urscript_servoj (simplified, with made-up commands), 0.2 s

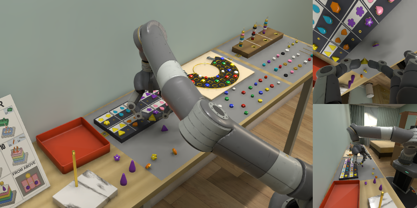R joints -27 57 -87 80 8 132 59, 593 -135 70, -13 16 -98, -94 -34 7, 17, tips 0 -23 158, 30 112 166, 0 18 160, -30 113 166. Torso joints 505. Base. Camera 217 899 939, 27 -76 -59, -93 -37 5
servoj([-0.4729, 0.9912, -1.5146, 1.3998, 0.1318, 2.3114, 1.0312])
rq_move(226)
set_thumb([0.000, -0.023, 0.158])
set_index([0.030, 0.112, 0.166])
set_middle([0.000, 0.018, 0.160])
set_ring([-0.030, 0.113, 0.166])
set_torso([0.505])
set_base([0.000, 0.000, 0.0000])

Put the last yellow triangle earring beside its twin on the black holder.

servoj([-0.3945, 1.0181, -1.5083, 1.3684, 0.1911, 2.4779, 1.2524])
rq_move(251)
set_thumb([0.000, -0.021, 0.157])
set_index([0.030, 0.113, 0.166])
set_middle([0.000, 0.016, 0.159])
set_base([0.000, 0.000, 0.0003])
